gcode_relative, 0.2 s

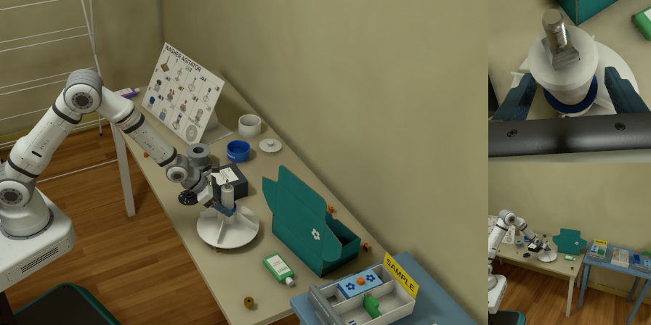R 556 -409 127, 52 -44 -73, -64 -77 0, 74. Base. Camera -398 -1410 1409, 56 54 -62, 70 -71 1

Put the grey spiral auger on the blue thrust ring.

G91 G1 X-20.1 Y19.8 Z19.7 A0.2 B-0.1 C0.3 S73.9
